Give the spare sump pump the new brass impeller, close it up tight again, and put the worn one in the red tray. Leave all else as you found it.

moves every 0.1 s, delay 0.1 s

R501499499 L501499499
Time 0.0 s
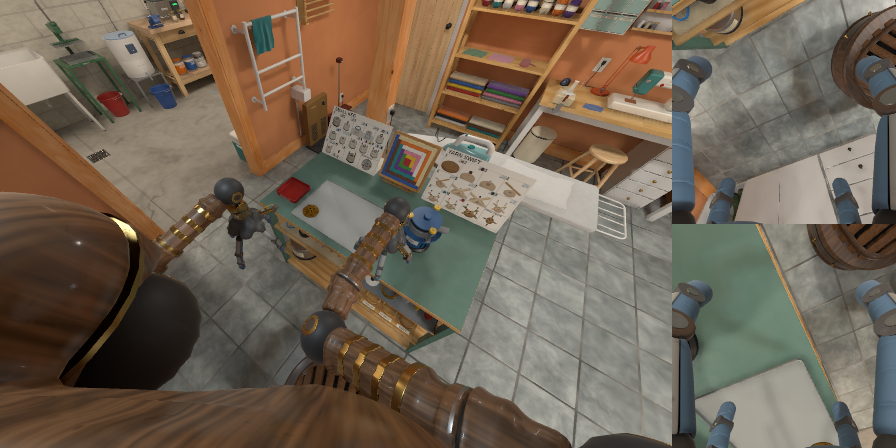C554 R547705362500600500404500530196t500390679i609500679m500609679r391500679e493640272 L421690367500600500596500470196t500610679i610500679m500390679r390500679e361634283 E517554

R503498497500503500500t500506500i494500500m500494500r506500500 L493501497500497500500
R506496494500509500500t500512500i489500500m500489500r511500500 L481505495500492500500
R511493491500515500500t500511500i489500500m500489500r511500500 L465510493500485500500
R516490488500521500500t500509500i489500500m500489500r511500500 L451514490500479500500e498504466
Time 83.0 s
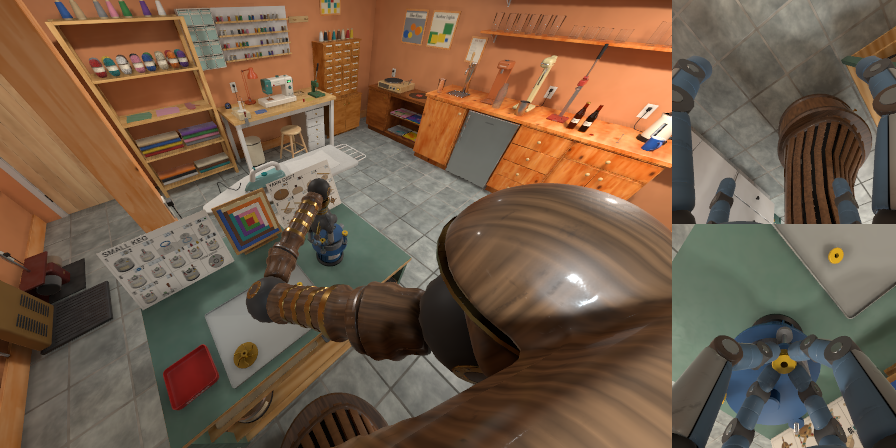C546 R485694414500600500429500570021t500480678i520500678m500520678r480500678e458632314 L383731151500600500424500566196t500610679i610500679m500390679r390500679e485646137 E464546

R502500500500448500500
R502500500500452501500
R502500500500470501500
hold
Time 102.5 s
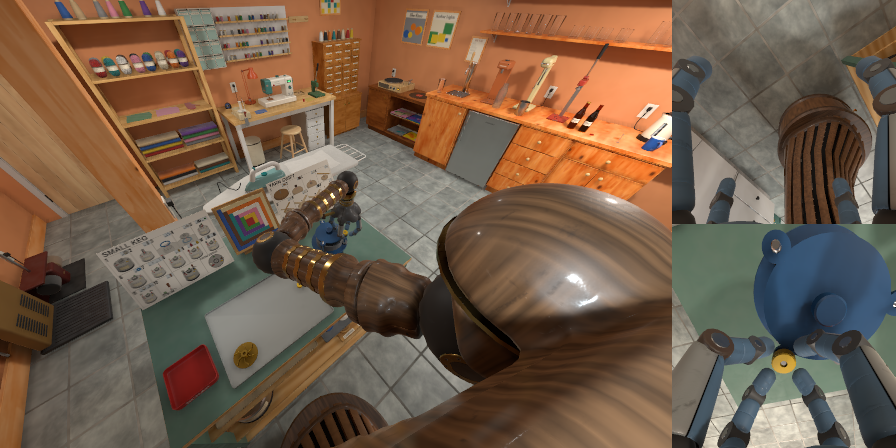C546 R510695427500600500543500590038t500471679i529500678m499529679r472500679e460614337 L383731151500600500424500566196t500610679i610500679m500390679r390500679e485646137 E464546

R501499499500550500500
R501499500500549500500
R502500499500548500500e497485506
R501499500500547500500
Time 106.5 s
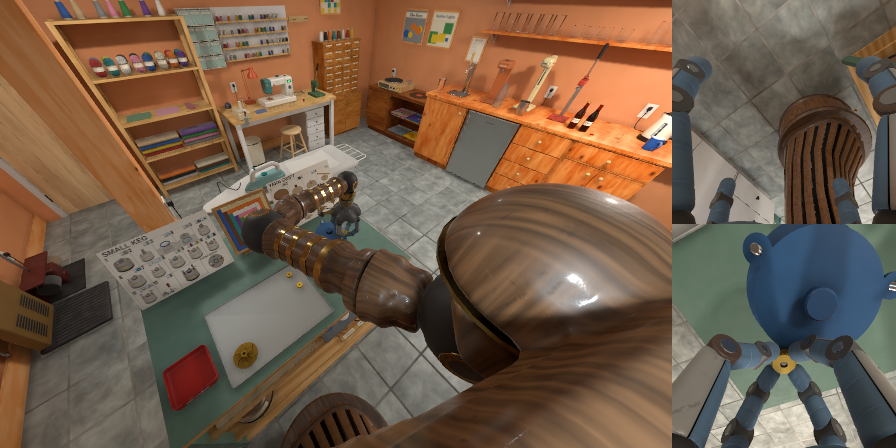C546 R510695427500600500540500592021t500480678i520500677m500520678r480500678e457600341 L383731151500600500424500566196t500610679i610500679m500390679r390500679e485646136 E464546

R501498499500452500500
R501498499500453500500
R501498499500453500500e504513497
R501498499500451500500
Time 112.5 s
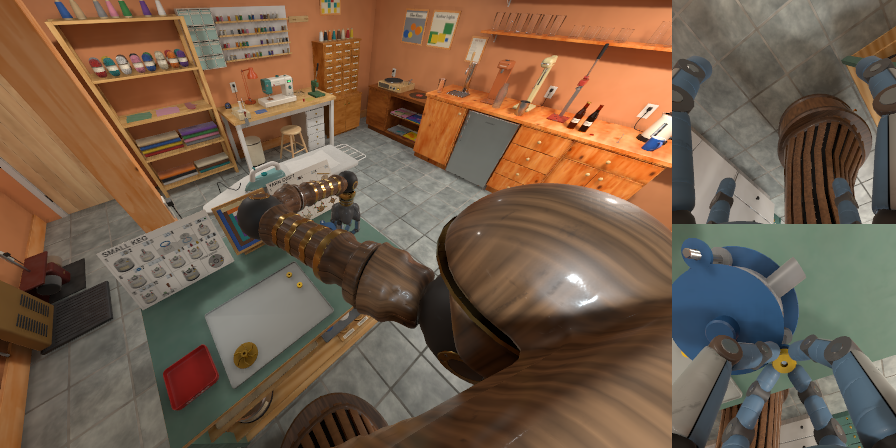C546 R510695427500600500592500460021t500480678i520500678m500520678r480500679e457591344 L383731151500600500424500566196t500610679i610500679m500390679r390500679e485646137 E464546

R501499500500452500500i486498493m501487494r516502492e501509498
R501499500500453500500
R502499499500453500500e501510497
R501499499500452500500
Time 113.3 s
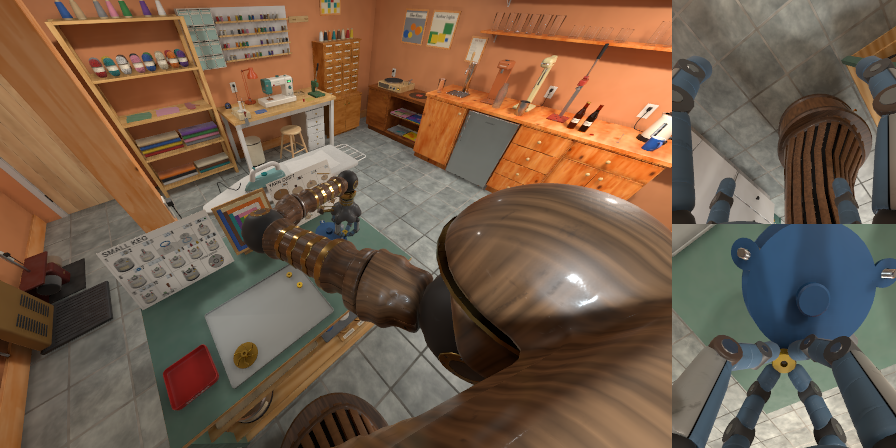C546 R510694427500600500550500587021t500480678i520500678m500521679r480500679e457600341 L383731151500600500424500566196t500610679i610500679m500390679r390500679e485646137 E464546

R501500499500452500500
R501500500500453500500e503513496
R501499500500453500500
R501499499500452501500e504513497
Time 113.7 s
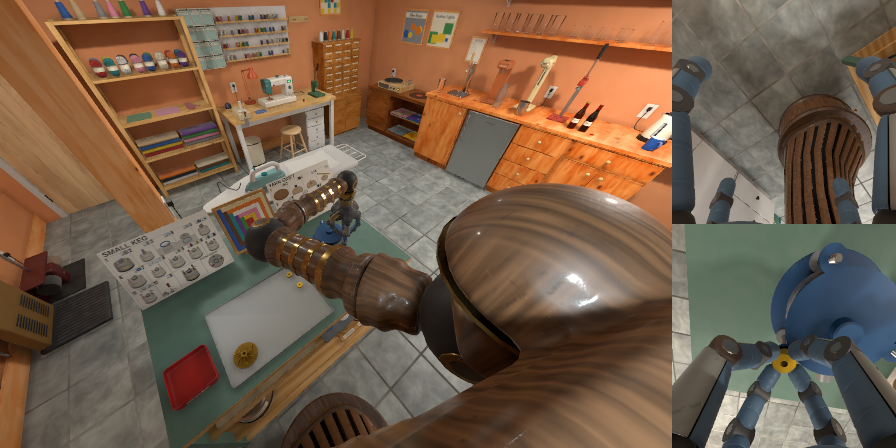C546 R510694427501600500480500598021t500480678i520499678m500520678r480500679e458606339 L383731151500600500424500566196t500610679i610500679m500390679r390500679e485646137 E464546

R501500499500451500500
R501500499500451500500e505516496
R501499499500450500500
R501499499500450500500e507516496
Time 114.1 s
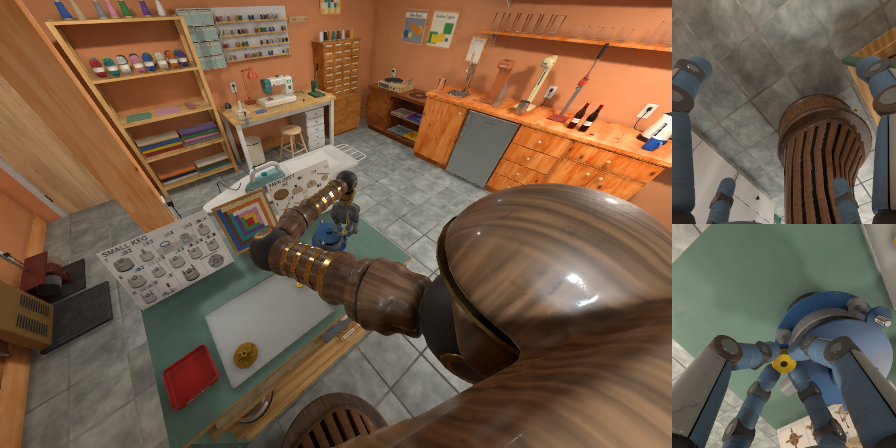C546 R510694427501600500419500558021t500480678i520499678m500520679r480500679e459613337 L383731151500600500425500566196t500610679i610500679m500390679r390500679e485646137 E464546

R501500499500450500500
R501500499500450500500t500508496i488499494m501489494r514501492e508517496
R501499499500451500500t500503498i495499497m500495497r506501497
R501500499500451500500t500499500i501500500m500501500r499500500e510518497
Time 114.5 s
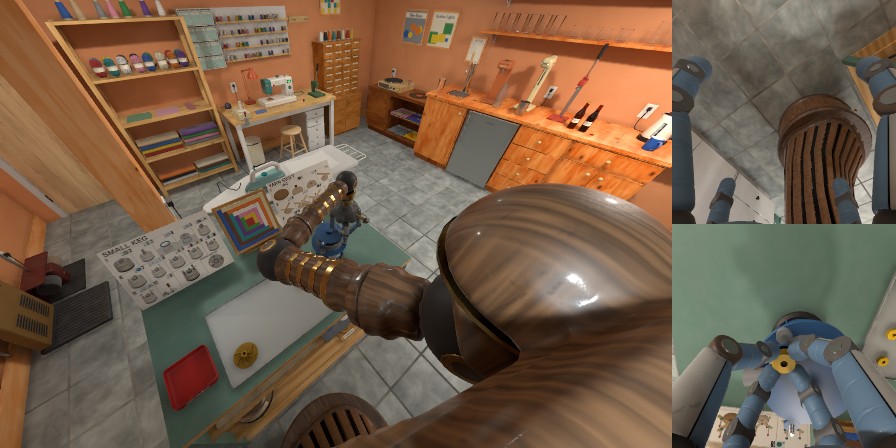C546 R510694427501600500401501485021t500480679i520499678m500520679r480500679e463621334 L383731151500600500424500566196t500610679i610500679m500390679r390500679e485646137 E464546

R502500499500477500500t500499500i501500500r499500500
R502500499500518501500t500499500i502500500m500502500r498500500
R501500500500543501500t500498500i502500500m500502500r498500500e492483506
R501500500500549500500t500496500i505500500m500505500r496500500
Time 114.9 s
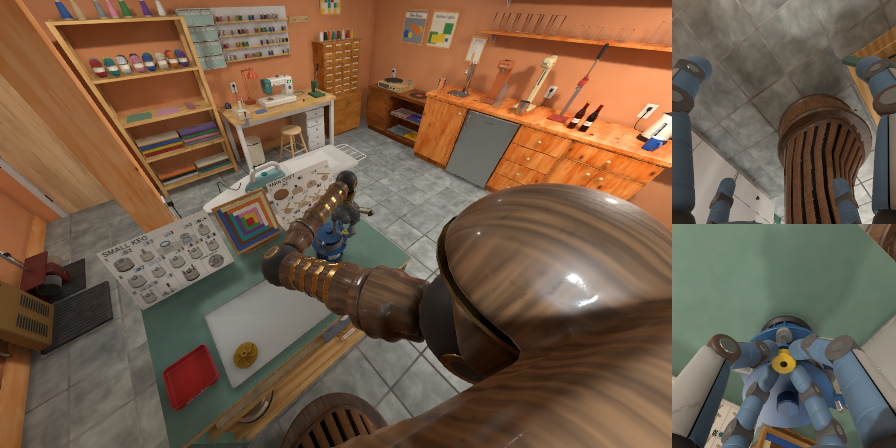C546 R510694427500600500409500459025t500478679i522499679m500522679r478500679e464624334 L383731151500600500424500566196t500610679i610500679m500390679r390500679e485646137 E464546

R501499500500550500500t500493499i506500500m500507500r493499499e492480506
R501499499500550500500t500495500m500505500r495500500
R501499499500550500500r497500500e493481506
R501499499500550500500
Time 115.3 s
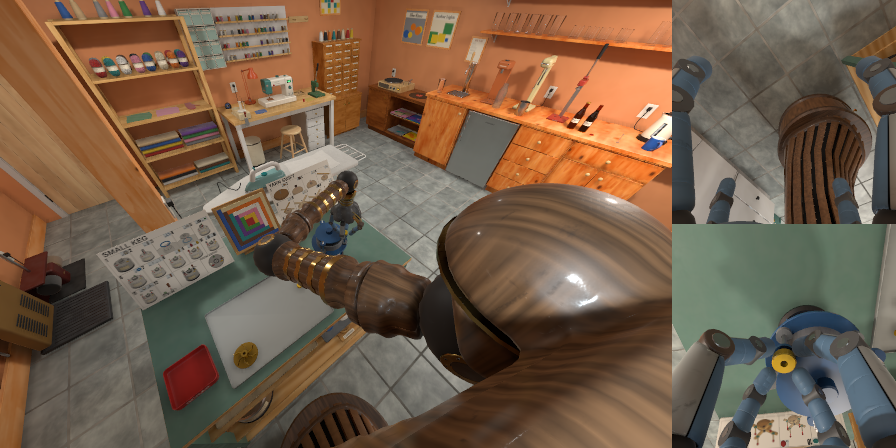C546 R510694427500600500406500533037t500471678i528499679m500528679r472500679e461616336 L383731151500600500424500566196t500610679i610500679m500390679r390500679e485646137 E464546

R501498500500549500500i500501500e496482508
R501499500499548500500
R501500500500548500500e497485506
R501500499500548500500
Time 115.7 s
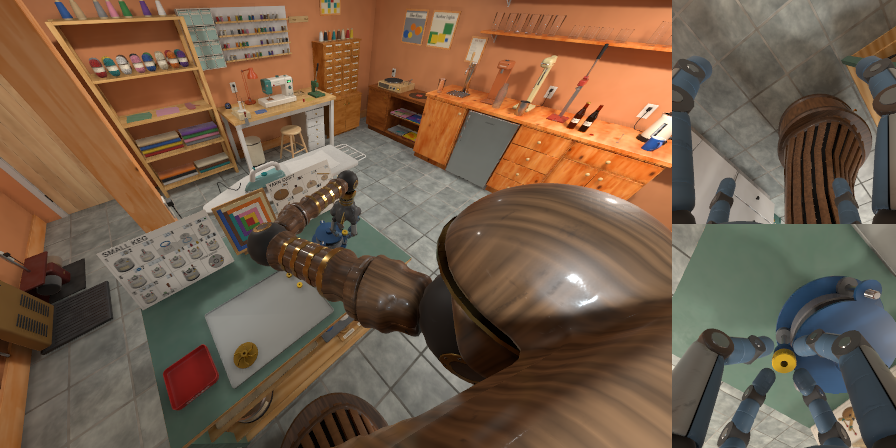C546 R510694427500600500454500589039t500471679i529500679m500529679r471500679e459608339 L383731151500600500424500566196t500610679i610500679m500390679r390500679e485646137 E464546

R501499499500548500500e498486506
R501499500500547500500
R501499500500547500500e498486505
R501500499500547500500
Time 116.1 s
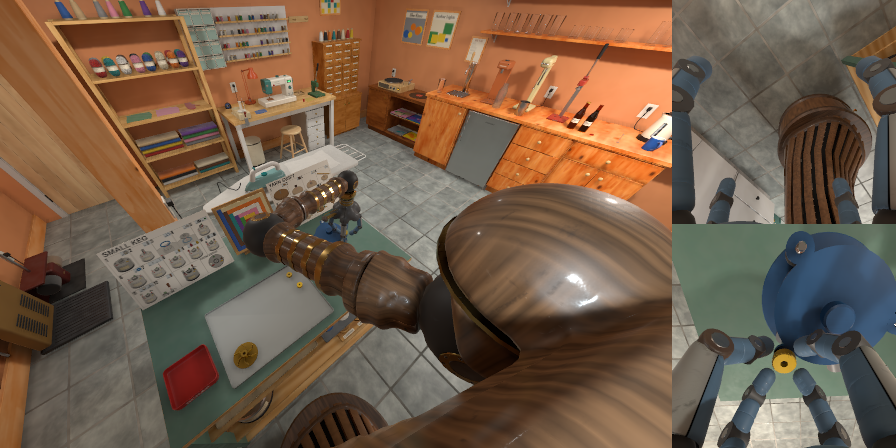C546 R510694427500600500525500597039t500471679i529500679m500529679r471500679e457602341 L383731151500600500424500566196t500610679i610500679m500390679r390500679e485646137 E464546

R501499499500547500500e499488505
R501499499500548500500
R501499500500548500500e500488505
R502500499500547500500
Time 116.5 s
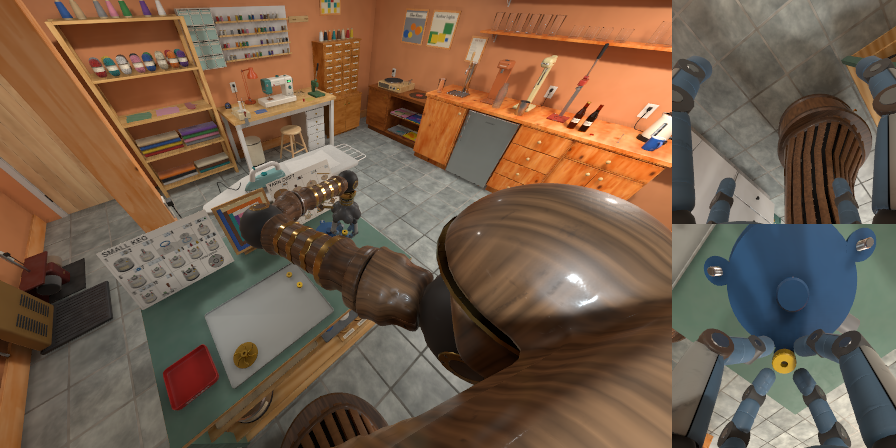C546 R510694427500600500583500555039t500471679i529500679m500529679r471500679e456596343 L383730151500600500424500566196t500610679i610500679m500390679r390500679e485646137 E464546

R501499500500547500500
R501499500500547500500e500490504
R501499500500547500500e500485505
R501499499500548500500e501482507
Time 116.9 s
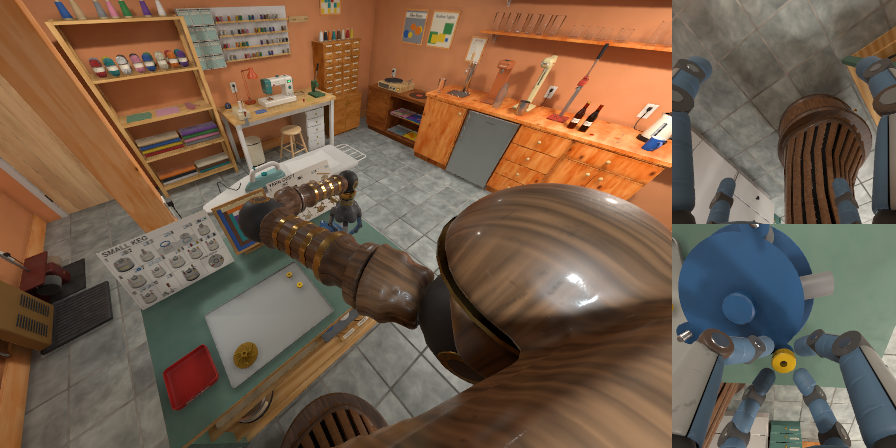C546 R510694427500600500599500486039t500471679i529500679m500529679r471500679e457592344 L383731151500600500425500566196t500610679i610500679m500390679r390500679e485646137 E464546

R501500499500548500500
R500500499500547500500e501491504
R501500499500547500500
R501498500500547500500e501493503
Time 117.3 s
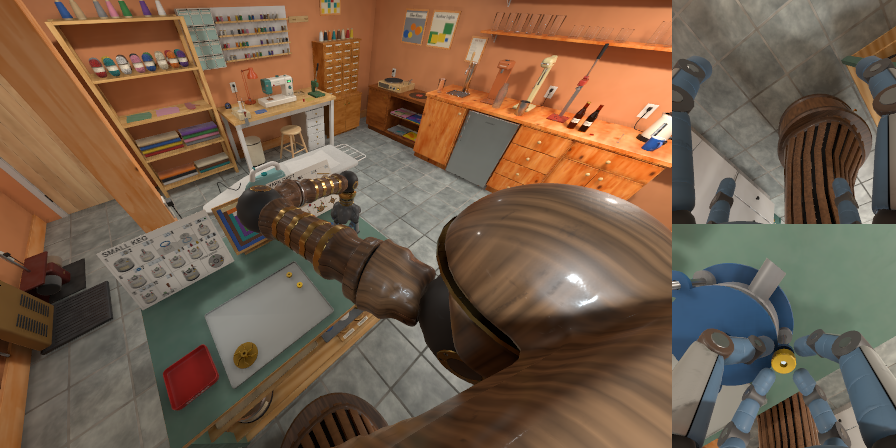C546 R510695427500600500565500424039t500471679i529500679m500529679r471500679e457586347 L383731151500600500424500566196t500610679i610500679m500390679r390500679e485646137 E464546

R501499500500548499500
R501499500500548499500t500504500i497500500m500497500r503500500e500494501
R501500499500547500500t500509500i492500500m500491500r509500500
R501499499500546500500t500505500i497500500m500496500r503500500e501495502
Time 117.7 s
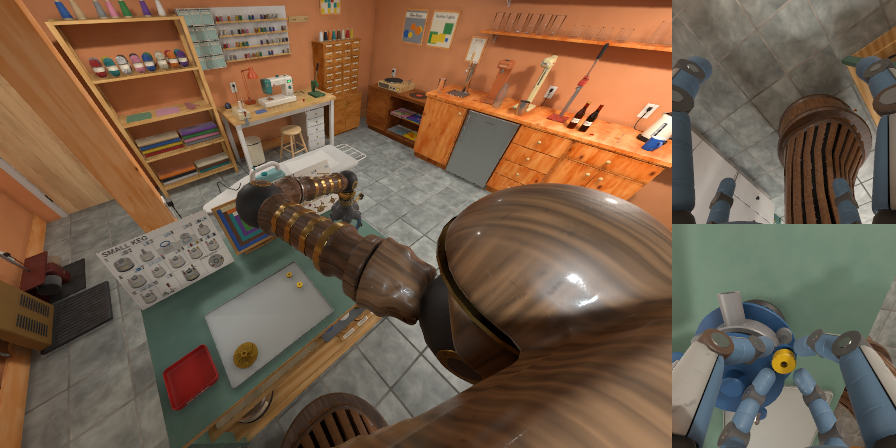C546 R510694427501600500497500400038t500472679i528500679m500529679r472500679e457583347 L383731151500600500424500566196t500610679i610500679m500390679r390500679e485646137 E464546

R501500499500531500500t500504498i493500497m500493497r507500497
R501499500500512500500t500501500i497500500m500497500r504500500
Rt500500501i496500500m500496500r501500500
Rt500502499i499500499m500498499r502500498
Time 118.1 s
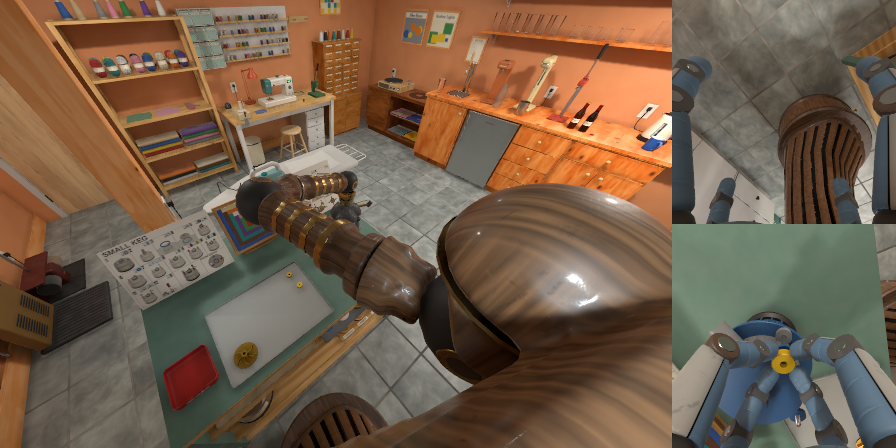C546 R510695427500600500453500412025t500477678i522500678m500522678r478500678e457582348 L383731151500600500424500566196t500610679i610500679m500390679r390500679e485646137 E464546

R501500499500498500500t500506496i493500495m500493495r508499495
R501500500500483500500t500507496i492500495m500491495r510499495
R501499500500464500500t500506497m500492496
R501498500501455501500r509501496
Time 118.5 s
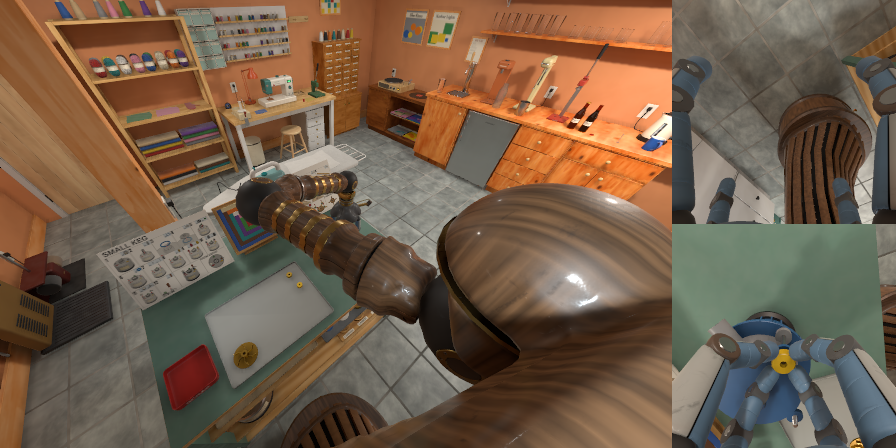C546 R510695427501600500463500407023t500479678i521501677m500521677r479500678e457583348 L383731151500600500424500566196t500610679i610500679m500390679r390500679e485646137 E464546

R501499499500453501500t500506497i491498496m501490495r510501495
R501499499500452500500t500507496i489498494m501488493r512501493
R501498499500452500500e499508497
R501498499500453500500m501489494
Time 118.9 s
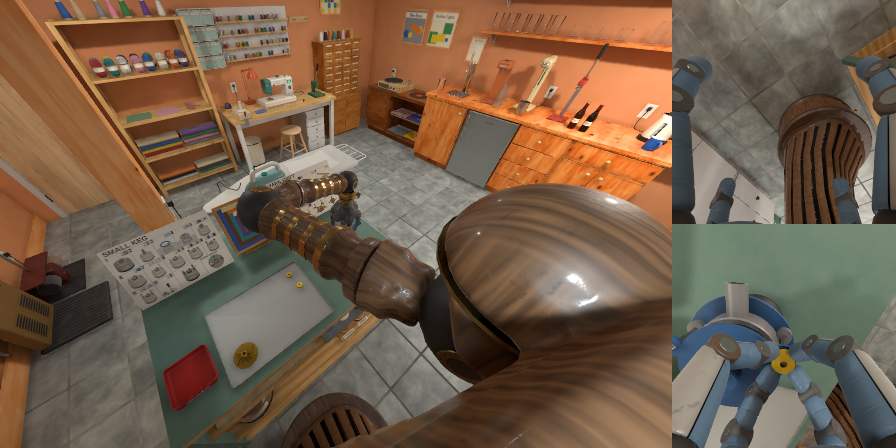C546 R510695427500600500532500405022t500479678i521501677m500521677r479499678e457587346 L383731151500600500424500566196t500610679i610500679m500390679r390500679e485646137 E464546

R501498500500453500500r511502494e500507498
R501498500500452501500
R501498499500452501500
R501498499500452500500e500508497
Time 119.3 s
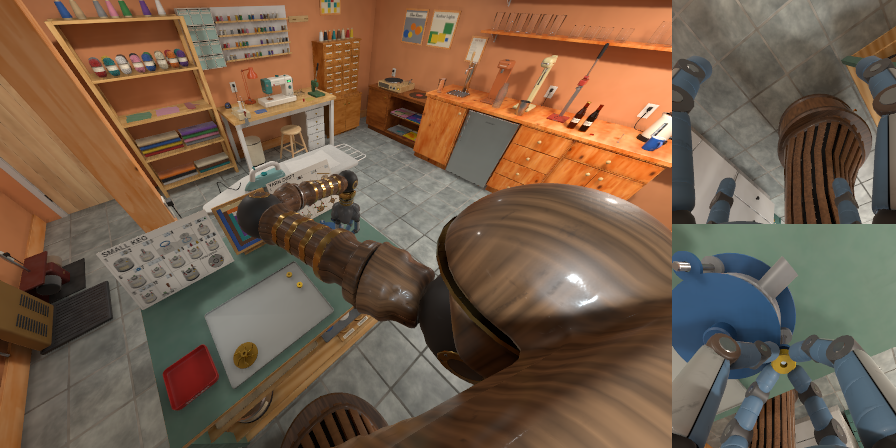C546 R510694427500600500587500450022t500479677i521501677m499520677r479500677e457591345 L383730151500600500424500566196t500610679i610500679m500390679r390500679e485646137 E464546

R501498499500453500500
R501498499500453500500
R501498499500452500500e501509497
R501498499500452501500
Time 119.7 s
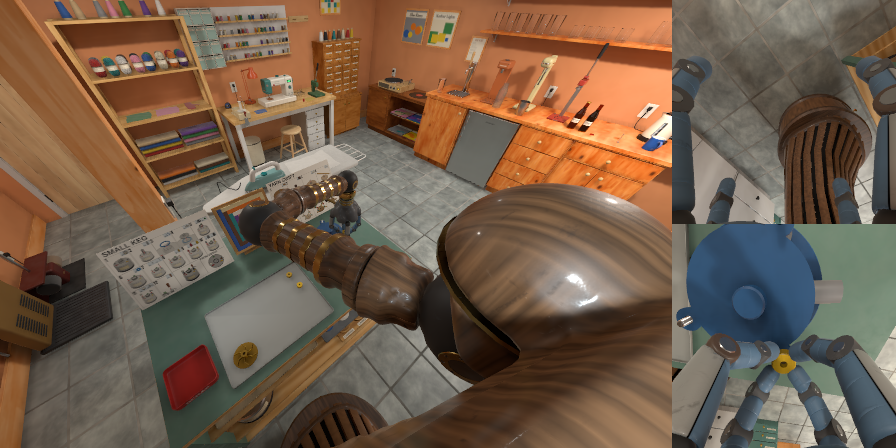C546 R510694427500600500598500521022t500479677i521501677m500520677r479500677e456595342 L383731151500600500424500566196t500610679i610500679m500390679r390500679e485646136 E464546

R501498499500453501500
R501498499500453500500e501510497
R501498499500453500500i489497494m502489494r512503494
R501498499500452500500
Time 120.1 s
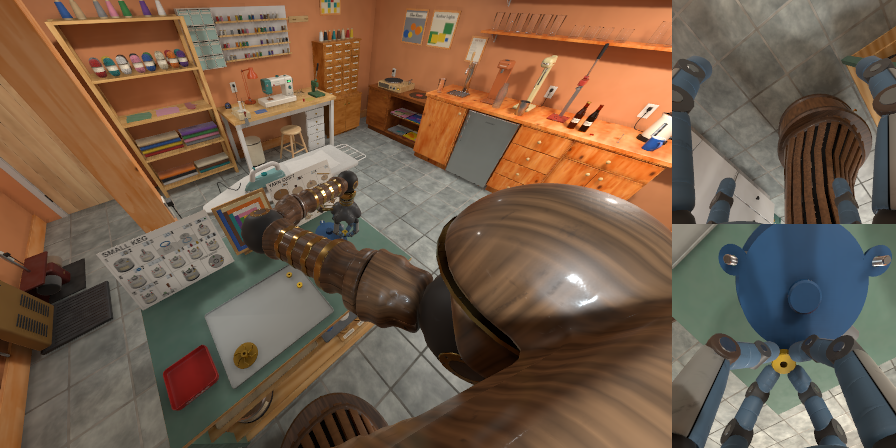C546 R510694427500600500559500581022t500479677i521501677m500520677r479500677e457600341 L383731151500600500425500566196t500610679i610500679m500390679r390500679e485646137 E464546

R501498499500452500500e503513496
R501499499500453500500
R501500500500453500500e504513498
R501500500500452500500
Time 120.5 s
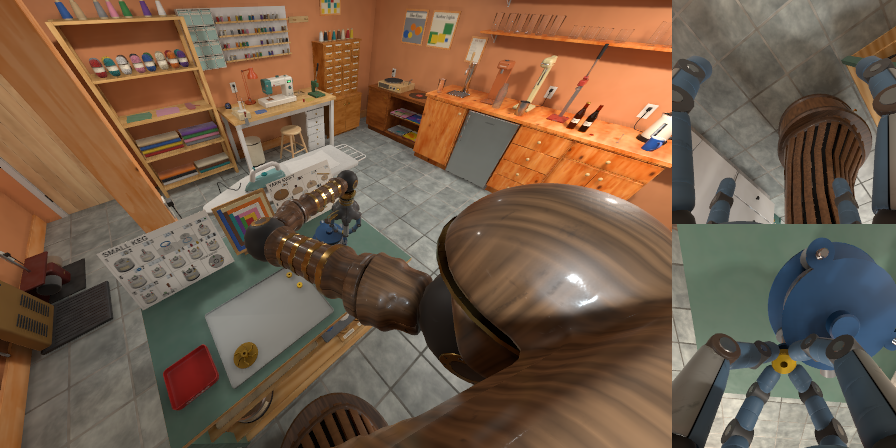C546 R510694427500600500490500600022t500479677i521500677m501520677r480501677e458606339 L383731151500600500424500566196t500610679i610500679m500390679r390500679e485646137 E464546

R501499500500452500500e504514496
R502500499500451500500i489499494m500489494r511501494
R502500499500450500500e506516496
R501500499500450500500
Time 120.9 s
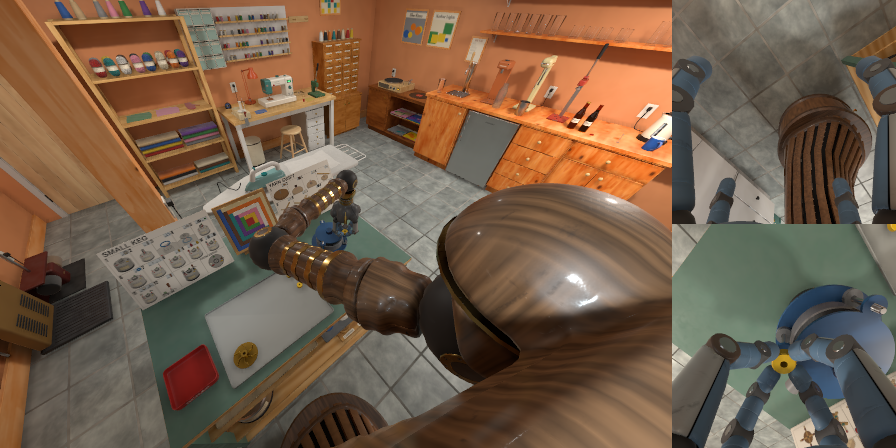C546 R510694427501600500426500567022t500479677i521500677m501520677r480500677e460613337 L383731151500600500424500566196t500610679i610500679m500390679r390500679e485646137 E464546

R501499499500460501500
R501500499500480501500
hold
R501499500t500506498i491499496m500491496r509501496
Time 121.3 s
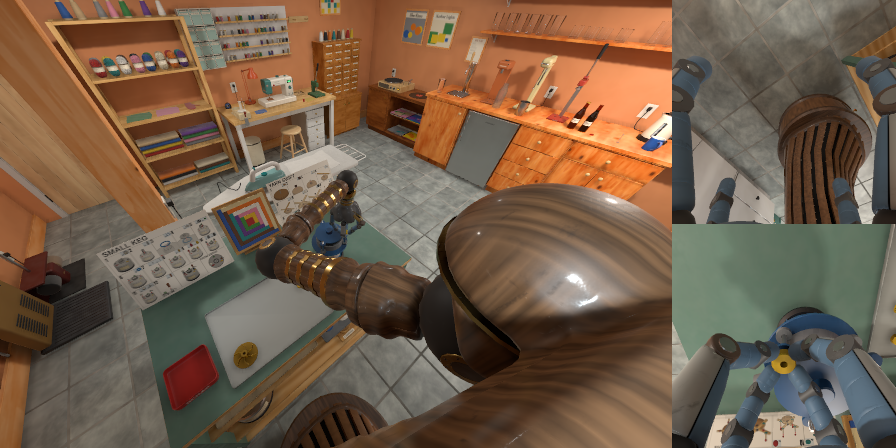C546 R510694427500600500401500517022t500479677i521500677m501520677r480500677e462619335 L383731151500600500424500566196t500610679i610500679m500390679r390500679e485646137 E464546

Rt500504498i493499497m500494497r506501497
R501495499
R501485499e496491503
R497477494e491488498
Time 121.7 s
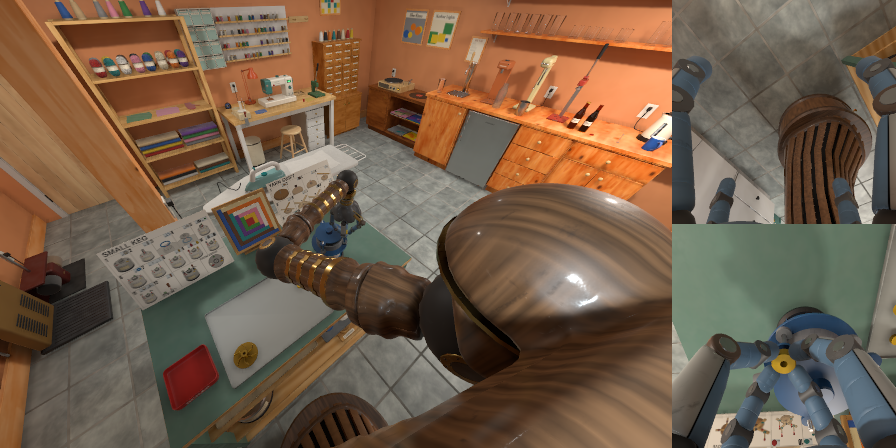C546 R510693427500600500401500517023t500479678i521500677m501521677r479500677e462618335 L383731151500600500424500566196t500610679i610500679m500390679r390500679e485646137 E464546

R488475481e484491485
R478482467500499499500e478497469
R470495456499498499500e476504456
R466507451499498500500t500506497i490499495m500491495r509501495e477508448
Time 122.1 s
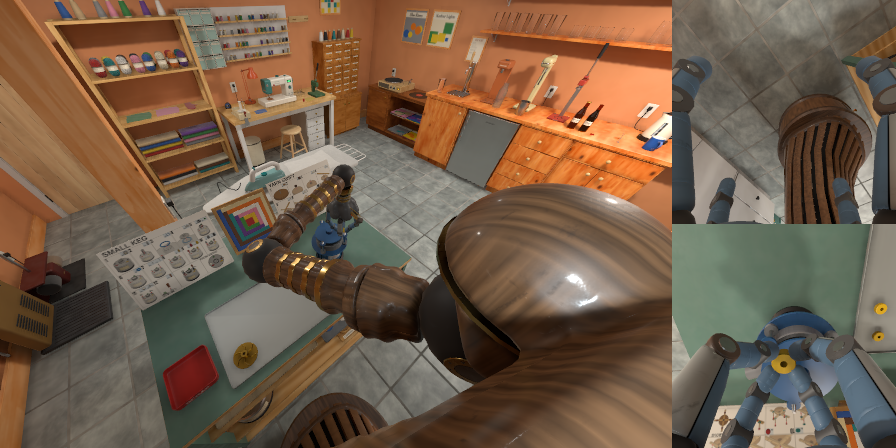C546 R505684420500600501401500517023t500479678i521500677m500521677r479500677e454615328 L383731151500600500424500566196t500610679i610500679m500390679r390500679e485646136 E464546

R465511450499498500500t500507496i489499494m500490494r511501494e480508445
R467516452499498500500t500508496i488499494m500489494e484508445
R469525455e490510448
R473535460499499500500t500506497i491499495m500492496r508501496e496513453
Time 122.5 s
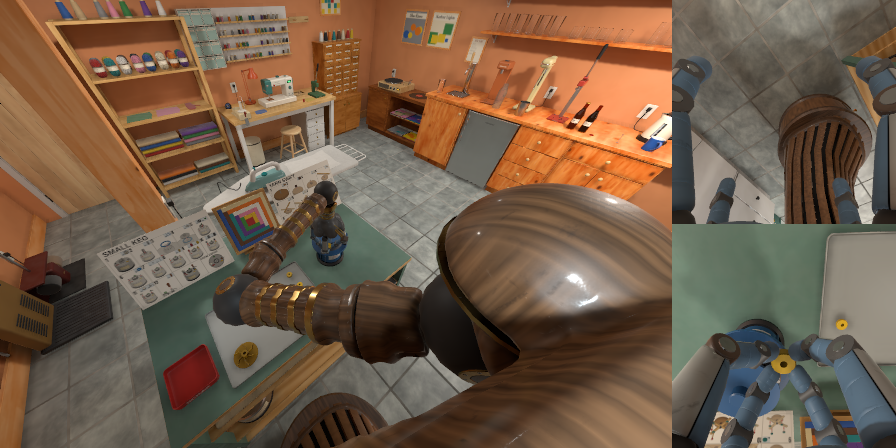C546 R489688399500600501401500514022t500479678i521500677m500520677r480500677e446619304 L383731151500600500424500566196t500610679i610500679m500390679r390500679e486646137 E464546

R477544466t500505498i492499496m500493497r507501497e501515460
R481549470499499500500e505516466
R481550472499498501500t500506497i491499496m500492496r509501496e507515469
R481550472t500507496i489499494m500490495r511501494e507514471
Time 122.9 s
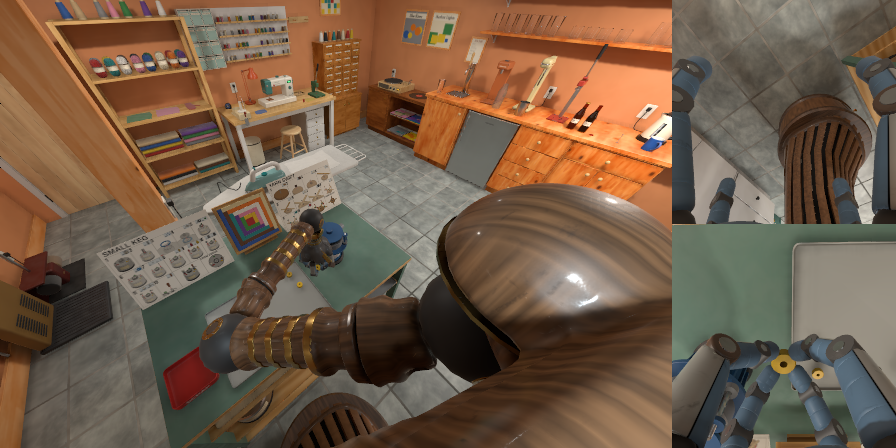C546 R478707383501600500401501512022t500479678i521500677m500521677r479500678e446625285 L383731151500600500425500566196t500610679i610500679m500390679r390500679e486646137 E464546

R482551473500499500500t500508496m500489494e508514473
R485548477r511501494e509514479
R492543485e510513489
R497535493e509511497
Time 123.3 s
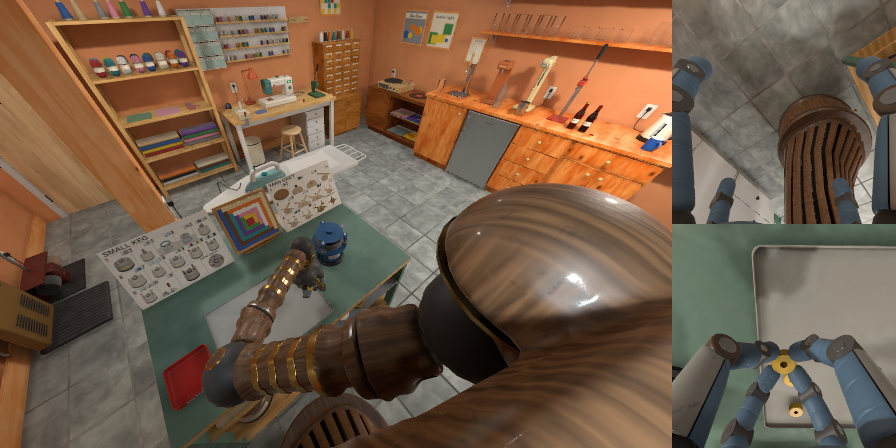C546 R470729372501600500401501510022t500479678i521500677m500520677r479500677e450631274 L383731151500600500424500566196t500610679i610500679m500390679r390500679e486646137 E464546

R500524498e506508501
R501514500t500504498i494499497m500494497r506501497
R501505500t500501500i499500500m500499500r501500500
Rt500499500i501500500m500501500r499500500
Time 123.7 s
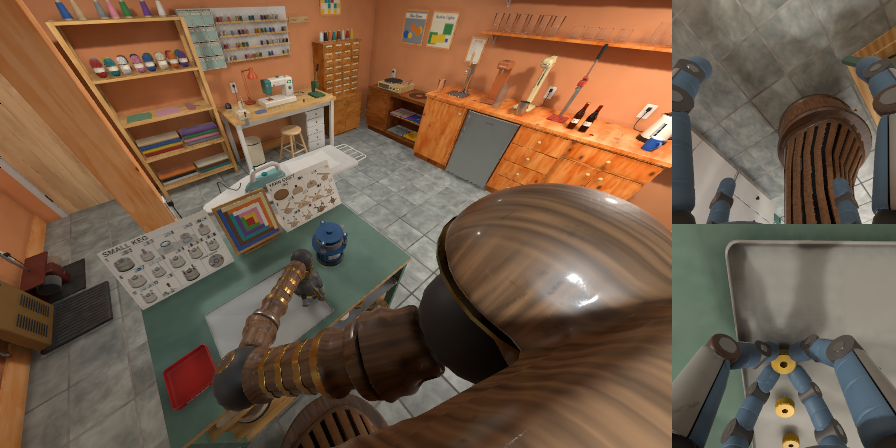C546 R469741370501600500401501510022t500479678i521500677m500520677r479500677e453635274 L383731151500600500424500566196t500610679i610500679m500390679r390500679e485646137 E464546

R501499499t500498500i501500500m500501500r499500500
Rt500498499i502500499m500502499r498500499
Rt500497500i503500500m500503500r497500500
Ri503500500m500503500r497500500
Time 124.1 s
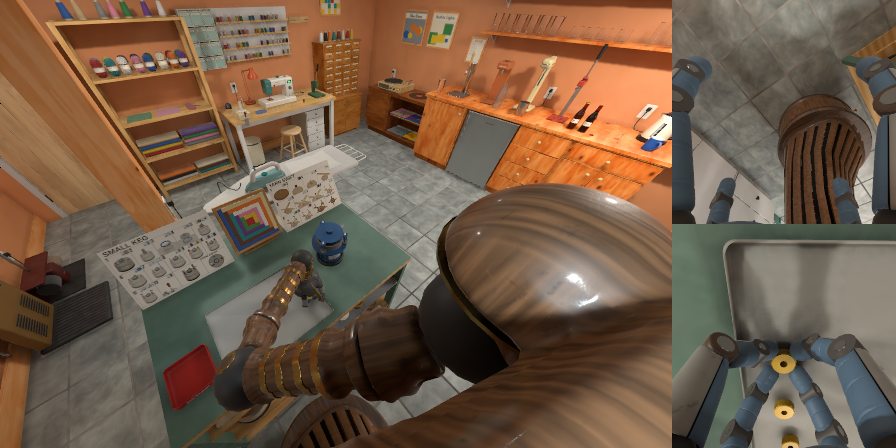C546 R469741370501600500401501510026t500477678i523500677m500522677r477500678e453636274 L383731151500600500424500566196t500610679i610500679m500390679r390500679e486646137 E464546

Rt500497501m500503501r497500501
Rt500497501i503500501m500503501r497500501
Rm500503501
Rt500498500i503500501r498500500
Rt500499500m500502501r498500500
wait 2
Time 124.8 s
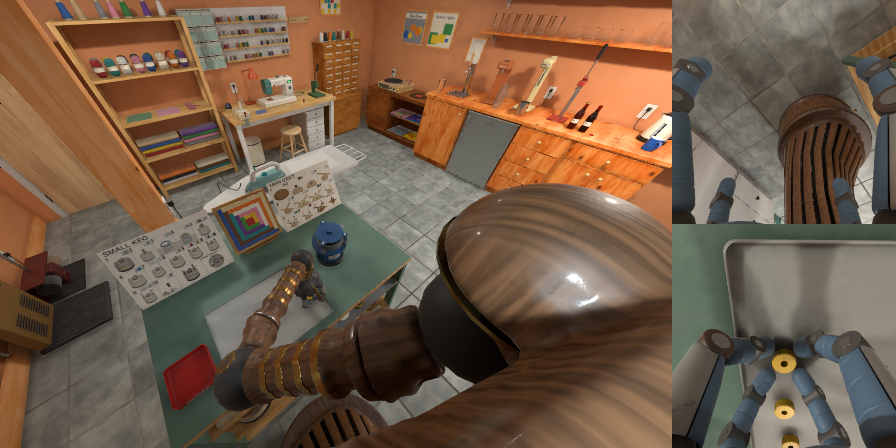C546 R469741370501600500401501510037t500472679i528500678m500528679r472500678e453636274 L383731151500600500424500566196t500610679i610500679m500390679r390500679e486646137 E464546

hold
R501500500
hold
R501500500
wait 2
R501496500
R501491500
R501486500
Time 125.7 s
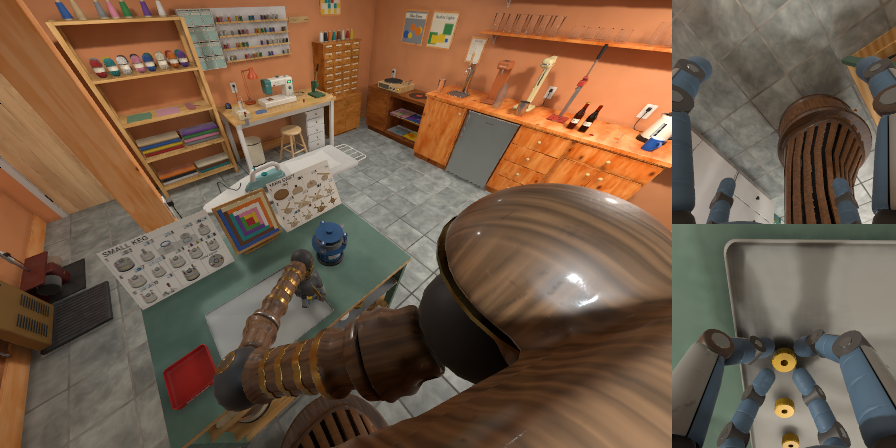C546 R469740370501600500401501510037t500472679i528500678m500528679r471500678e453636274 L383731151500600500424500566196t500610679i610500679m500390679r390500679e486646137 E464546

R501482500
R501477501
R502474503t500497500i503500500m500504500r497500500e492489501
R503473505500502500500t500491500i509500500m500509500r491500500e490486504
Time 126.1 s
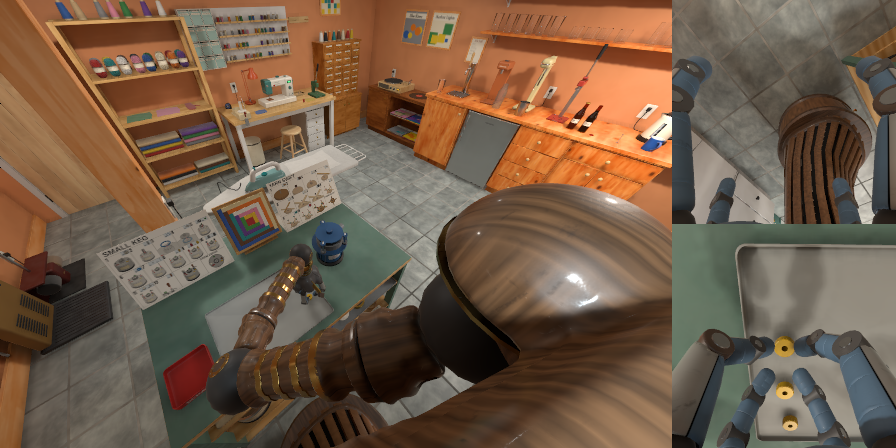C546 R469732371501600500401501510037t500472679i529500678m500528679r471500678e451633273 L383731151500600500424500566196t500610679i610500679m500390679r390500679e486646137 E464546

R504472507500505500500t500486500i514500500m500514500r486500500
R505472509500506500500t500483500i517500500m500517500r483500500
R505472509500507500500t500483500i518500501m500518500r482500501
R505472510500507500500t500483500i519500501m500519500r481500501
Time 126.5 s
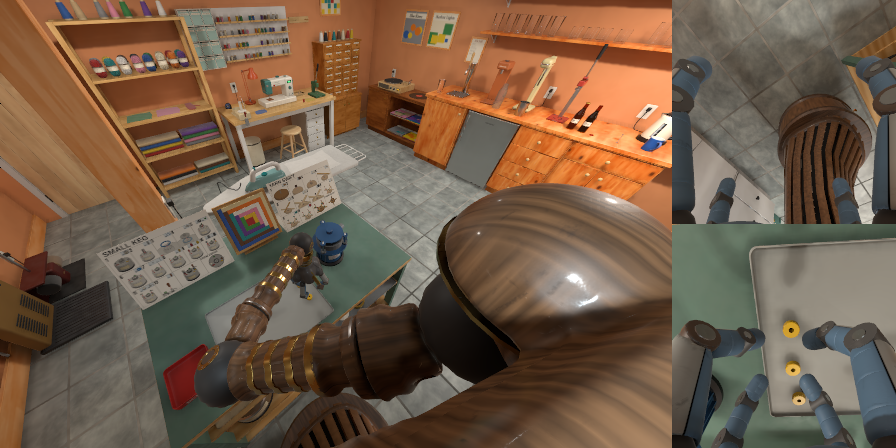C546 R470720374501600500402501518069t500455679i544500678m500544679r456500678e447627275 L383731151500600500424500566196t500610679i610500679m500390679r390500679e486646137 E464546

R505473510499506500500t500483500i519500500m500519500r481500500e491485512
R505473510499506500500t500482500i519500500m500519500r481500500e491484513
R505473510500506500500t500482500i519500500m500519500r481500500e492485511
R505472510500506500500t500482500i519500500m500519500r481500500e493486511
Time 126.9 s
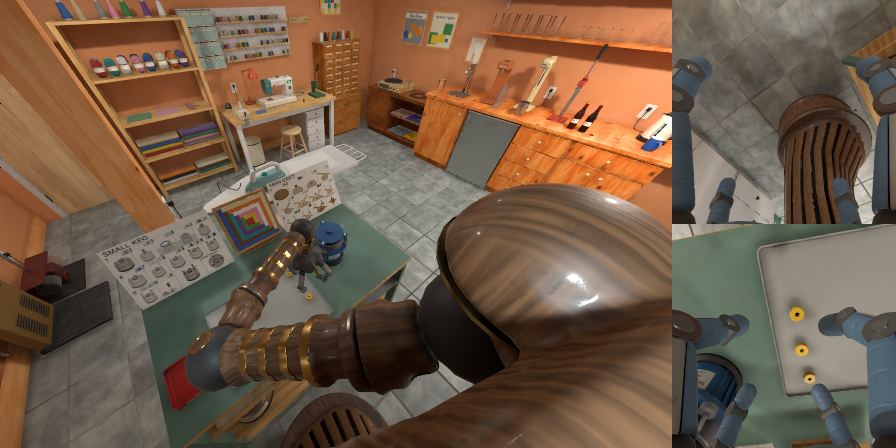C546 R472708378500600500404501527114t500433679i566500679m500566679r434500679e443621280 L383731151500600500424500566196t500610679i610500679m500390679r390500679e486646137 E464546

R505472510500506500500t500486500i516500500m500516500r485500500e494486512
R506473511500507500500t500491500e494486513
R506475513500507500500e495486515
R508478517500509500500m500501500
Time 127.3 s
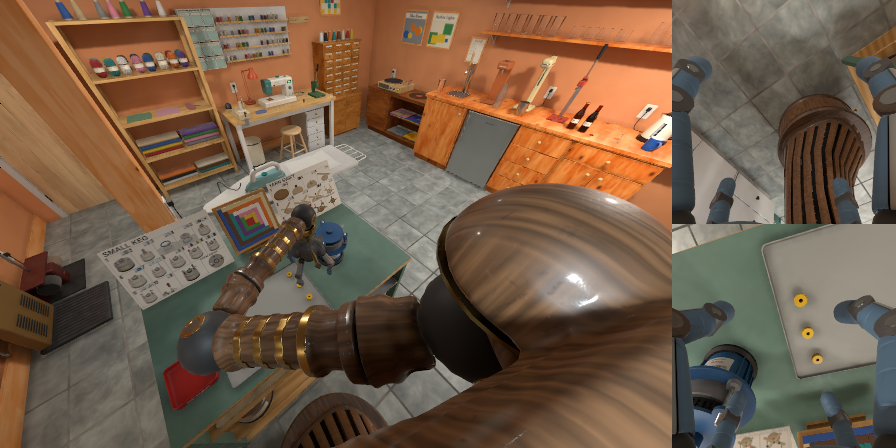C546 R474696383500600500407500537149t500416679i584500679m500584679r417500679e440615285 L383731151500600500424500566196t500610679i610500679m500390679r390500679e486646137 E464546

R508481520500511500500
R510487523500515500500
R511491526500518500500
R512495527500518500500
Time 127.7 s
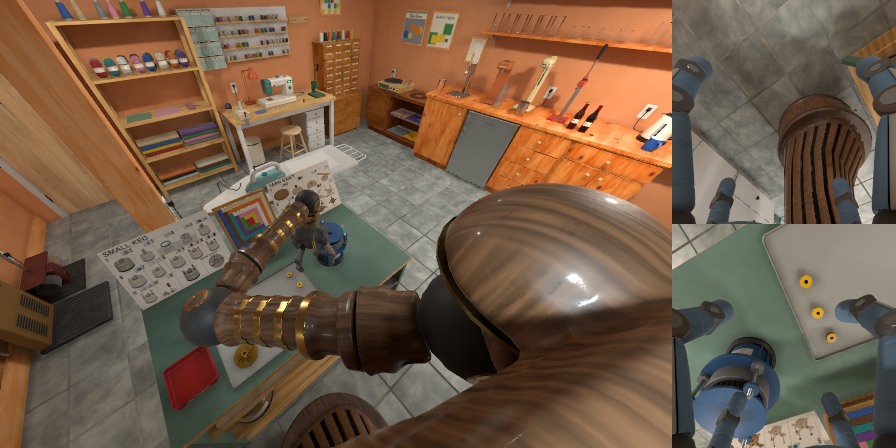C546 R477689392500600499416501555150t500415679i585500679m500585679r416500679e439610295 L383731151500600500424500566196t500610679i610500679m500390679r390500679e486646137 E464546

R512498527500517500500e503489530
R512499527501517500500
R511499527501517501500
R511499527501516500500
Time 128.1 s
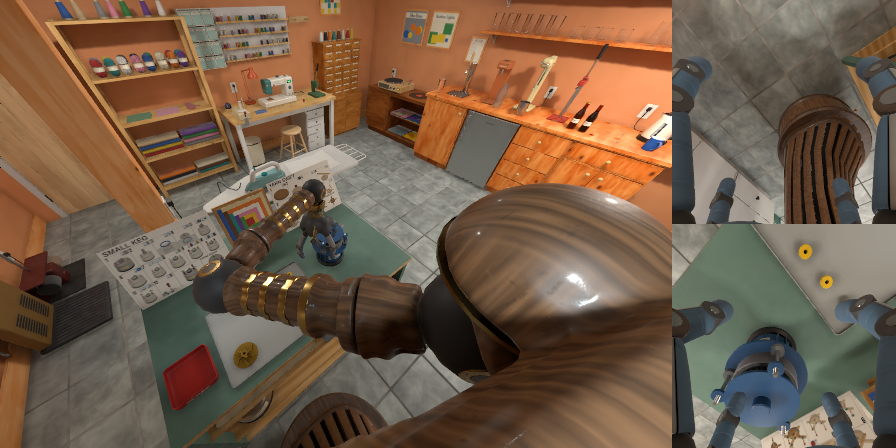C546 R482688404501600499434501575150t500415679i585500679m500585679r416500679e441605308 L383731151500600500424500566196t500610679i610500679m500390679r390500679e486646137 E464546

R512499527501516500500
R512499527501517500500
R511499527500517501500
R511499525500515501500e510491526
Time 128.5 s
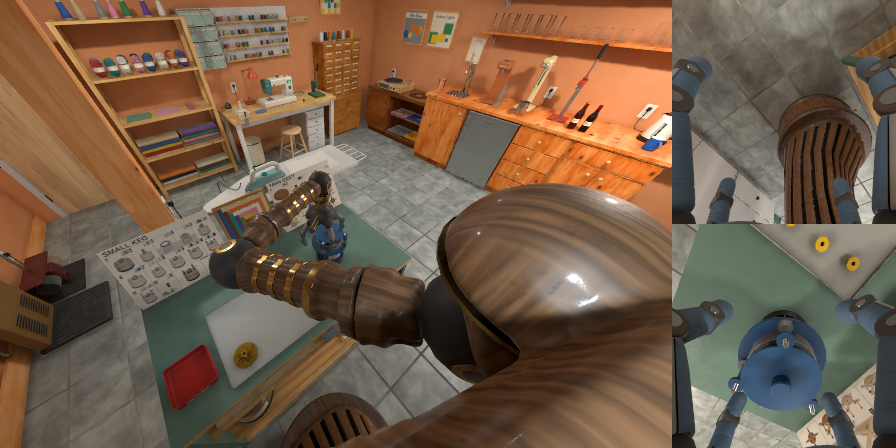C546 R486687416501600499456501590150t500415679i585500679m500585679r416500679e445603321 L383731151500600500424500566196t500610679i610500679m500390679r390500679e486646137 E464546

R511499522501514500500e509492522
R509499519501512500500
R507498517501510500500
R506499514501509500500
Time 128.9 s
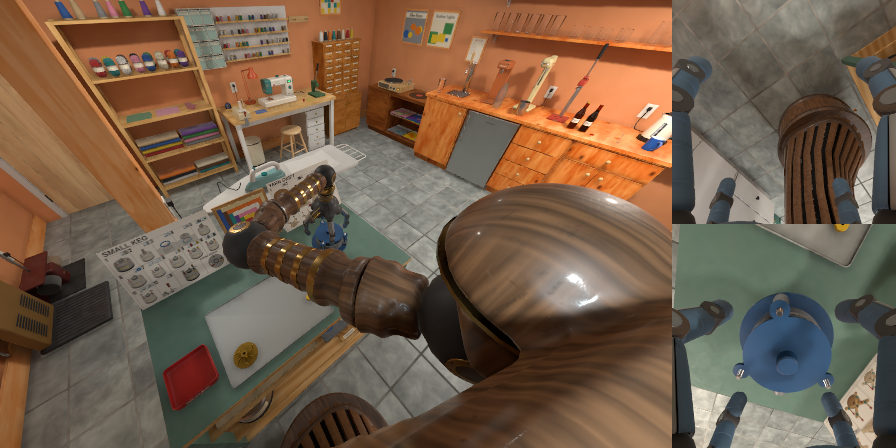C546 R490687426500600499475501597150t500415679i585500679m500585679r416500679e450600331 L383731151500600500424500566196t500610679i610500679m500390679r390500679e485646137 E464546

R506499511500507500500
R505499508500505500500
R503499506501504500500
R502500503
